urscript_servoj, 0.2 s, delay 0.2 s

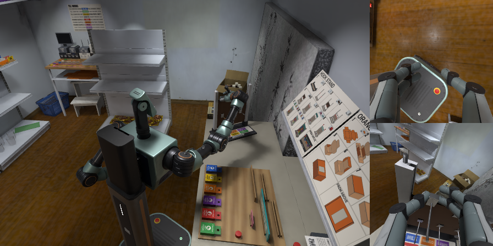R joints 73 -1 57 52 -85 26, 754 -44 1112, 46 79 -41, 88 -33 35, 14, tips 0 -10 145, 12 23 147, -12 18 145. L joints -55 10 133 0 -98 -142, 53 293 571, -34 14 -93, 82 52 -22, 39, tips 0 29 146, 12 -28 146, -12 -28 147. Torso joints 542. Base. Camera -569 -786 1878, 65 53 -55, 62 -78 -3
servoj([1.2786, -0.0160, 0.9985, 0.9003, -1.4825, 0.4605]) # right
rq_move(226) # right
set_thumb([0.000, -0.010, 0.145]) # right
set_index([0.012, 0.023, 0.147]) # right
set_middle([-0.012, 0.018, 0.145]) # right
servoj([-0.9543, 0.1752, 2.3198, 0.0028, -1.7180, -2.4836]) # left
rq_move(175) # left
set_thumb([0.000, 0.029, 0.146]) # left
set_index([0.012, -0.028, 0.146]) # left
set_middle([-0.012, -0.028, 0.147]) # left
set_torso([0.542])
set_base([0.000, 0.000, 0.0000])

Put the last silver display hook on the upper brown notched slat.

servoj([1.2670, -0.0135, 1.0077, 0.9024, -1.4819, 0.4579]) # right
rq_move(255) # right
set_thumb([0.000, -0.003, 0.142]) # right
set_index([0.012, 0.024, 0.147]) # right
set_middle([-0.012, 0.006, 0.141]) # right
set_base([0.000, 0.000, 0.0001])
